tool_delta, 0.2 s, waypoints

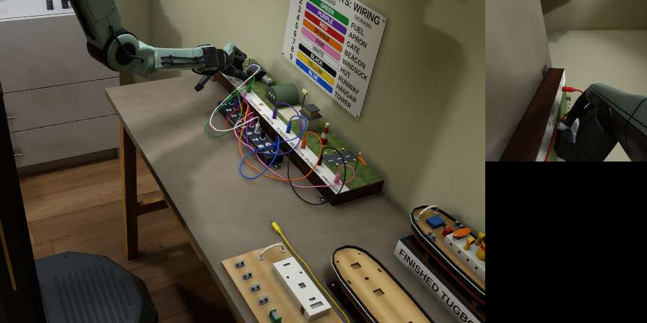R 99 853 1611, 77 57 29, -27 -12 96, 0, tips 21 44 128, 25 67 131, 8 54 76, -13 52 67. Base. Camera 916, 6 60 79, 99 -10 0

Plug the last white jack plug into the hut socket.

R505497498499502500501t504517492i504483489m500498501r500499501 B500500500
